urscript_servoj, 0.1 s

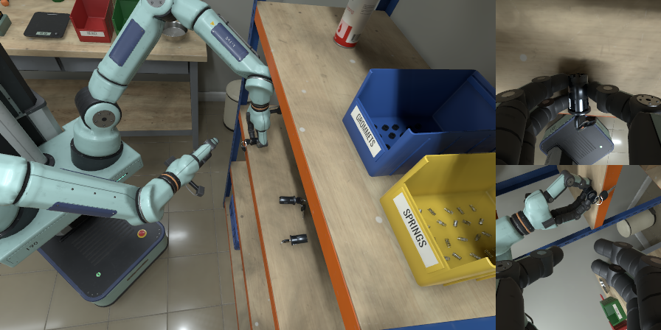R joints -35 42 0 106 76 56 52, 448 329 133, -13 96 -25, -38 -28 -88, 38, tips 0 -31 177, 15 29 178, -15 29 178. L joints 69 19 53 99 -65 73 122, 503 553 25, 9 11 -99, 80 -61 0, 20, tips 0 22 176, 15 -20 178, -15 -21 178. Torso joints 447. Camera 779 -73 810, -24 52 -82, 80 59 14
servoj([-0.6172, 0.7398, 0.0010, 1.8419, 1.3287, 0.9772, 0.9133]) # right
rq_move(191) # right
set_thumb([0.000, -0.031, 0.177]) # right
set_index([0.015, 0.029, 0.178]) # right
set_middle([-0.015, 0.029, 0.178]) # right
servoj([1.2043, 0.3325, 0.9270, 1.7344, -1.1276, 1.2672, 2.1268]) # left
rq_move(222) # left
set_thumb([0.000, 0.022, 0.176]) # left
set_index([0.015, -0.020, 0.178]) # left
set_middle([-0.015, -0.021, 0.178]) # left
set_torso([0.447])

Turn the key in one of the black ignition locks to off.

servoj([-0.6167, 0.7406, 0.0018, 1.8420, 1.3306, 0.9777, 0.9107]) # right
rq_move(202) # right
set_thumb([0.000, -0.027, 0.176]) # right
set_index([0.015, 0.027, 0.177]) # right
set_middle([-0.015, 0.026, 0.178]) # right
servoj([1.2380, 0.2736, 0.9477, 1.7840, -1.0898, 1.2122, 2.1565]) # left
rq_move(247) # left
set_thumb([0.000, -0.004, 0.164]) # left
set_index([0.015, 0.001, 0.169]) # left
set_middle([-0.015, 0.001, 0.169]) # left
